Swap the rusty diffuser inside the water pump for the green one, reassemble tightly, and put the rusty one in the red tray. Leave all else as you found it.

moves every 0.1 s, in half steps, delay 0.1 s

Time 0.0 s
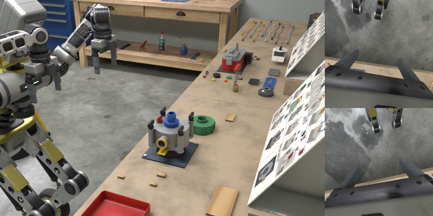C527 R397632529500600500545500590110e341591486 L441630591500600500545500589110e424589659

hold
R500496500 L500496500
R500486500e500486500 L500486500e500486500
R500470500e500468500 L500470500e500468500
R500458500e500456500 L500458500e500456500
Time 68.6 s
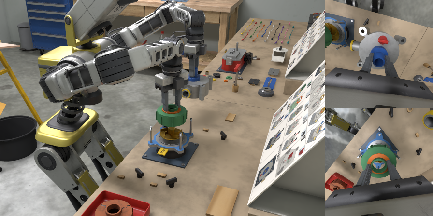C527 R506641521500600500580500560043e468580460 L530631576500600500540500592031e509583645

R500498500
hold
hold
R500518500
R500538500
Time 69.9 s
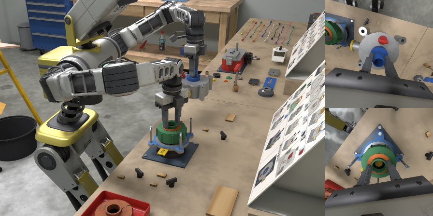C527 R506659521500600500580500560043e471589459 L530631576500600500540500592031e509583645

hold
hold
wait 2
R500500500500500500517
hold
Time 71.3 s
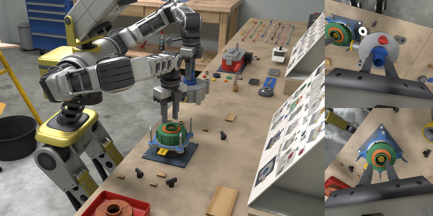C527 R504651518500600500580500560036e468585458 L525631563500600500540500592031e512581636

R437500414 L462494416e511476423
R431516408 L463494414e507480420
R431522408 L463496414e503484418
R432530410 L464494416e498486417
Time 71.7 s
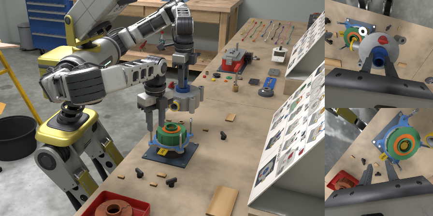C527 R491651500500600500580500560036e452586443 L517630545500600500540500592031e514576620

R438540416 L463494417e493488417
R455558439 L463494417e490492416
R473572465 L465498421e488496420
R488572484 L476508442e489502441
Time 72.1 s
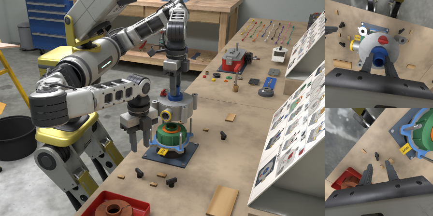C527 R480661484500600500580500560036e432596432 L509630527500600500540500592031e513574601

R495560496 L486518466e495508465
R500534500 L494514487e500506486
R501512502 Le500500496
hold
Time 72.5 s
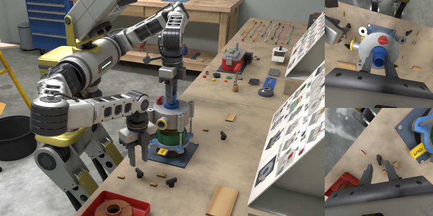C527 R479672483500600500580500560036e431601431 L506634520500600500540500592031e512575593

hold
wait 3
L501494502
hold
hold
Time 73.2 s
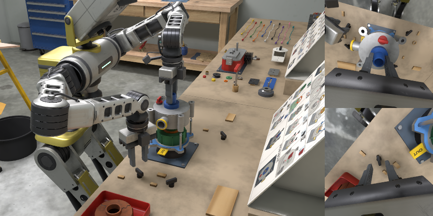C527 R479672483500600500580500560036e431601432 L506633521500600500540500592031e512575593

hold
R500518500 L500504500
R500538500500502500500 L500510500500498500500
R501548497 L498512501
R501544497499502498500 L498508501
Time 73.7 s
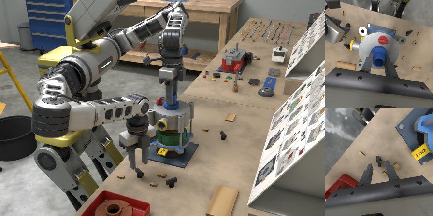C527 R479676483500600500580500560036e432602432 L506635521500600500539500592031e512576593

R500526500
L500498500501500502500
hold
hold
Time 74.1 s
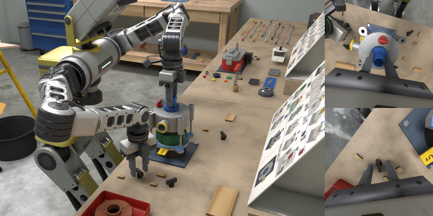C527 R479682483500600500581500559036e434605432 L506637521500600500539500592031e513576592

hold
R500500500500500500464 L498514501
L498532501
L500540500
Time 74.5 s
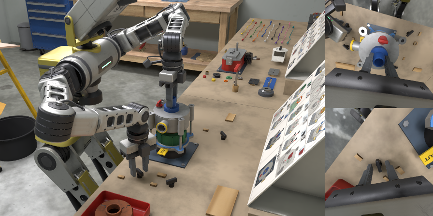C527 R479682483500600500581500559025e434605432 L506638521500600500539500592031e513577592

L500538500
L498532501
L498526501
L500520500
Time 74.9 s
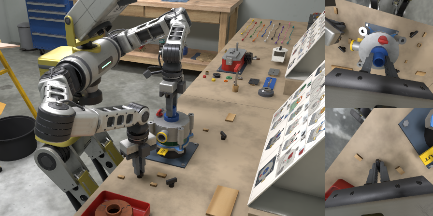C527 R479682483500600500581500559009e434605432 L506647521500600500539500592031e515581592

R500494500 L500516500
R500470500 L498514501
R500444500 L498510501e501502497
R498426497 L498504501e499496498
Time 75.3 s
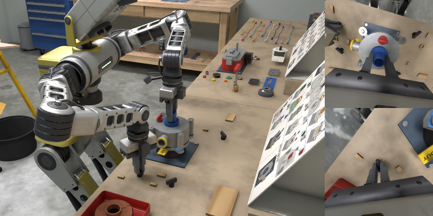C527 R479679483500600500581500559009e433604431 L506652521500600500539500592031e516583591

R496418493 Le499496498
R494414483
R490414473
R488416465
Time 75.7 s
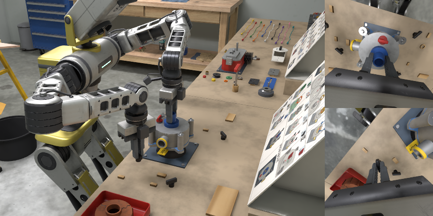C527 R478662481501600500581500559009e427599431 L506652521500600500539500592031e516583591

R487420461501498502500
R488428462
R491440470e471490499
R494464483
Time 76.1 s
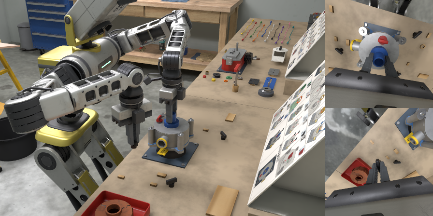C527 R476645474500600500580500560009e418598430 L506652521500600500539500592031e516583591

hold
R500500500500500500500
hold
R500500500 L500506500500500500517
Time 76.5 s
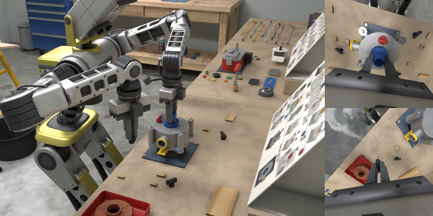C527 R475641471500600500580500560009e416596431 L506652521500600500539500592031e516583591

hold
L500502500
hold
L500494500
L500470500
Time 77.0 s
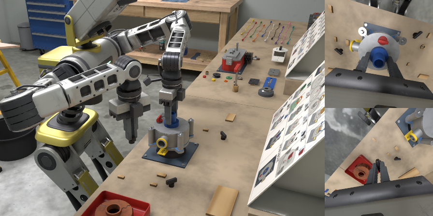C527 R475641471500600500580500560009e416596431 L506653521500600500539500592048e516583591

L506444501500494500488
L525442510500468500500
R501500506 L549456522500438500500
R511502533 L566482527500418500500e497482530
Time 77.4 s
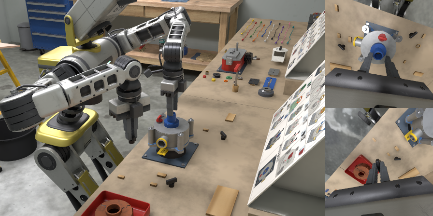C527 R475641471500600500580500560009e416596431 L508644522500600500531500595036e515579593

R521502567 L576504531500408500500e500488526
R531504596 L578516531500404500500e502496522
R535504610 L577516532500402500500
R537504616 L577518532500402500500
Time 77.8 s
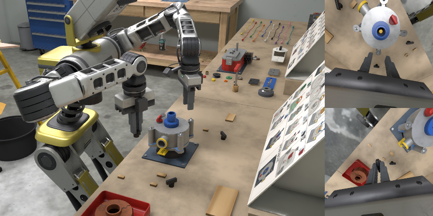C527 R479641484500600500580500560009e428590433 L523643528500600500466500594036e515577599

R536506614e608456560 L577522532500402500500
R533514602e593464562 L577528532500402500500
R527522582 L576532531500402500500
R515530547 L576540531502404499500
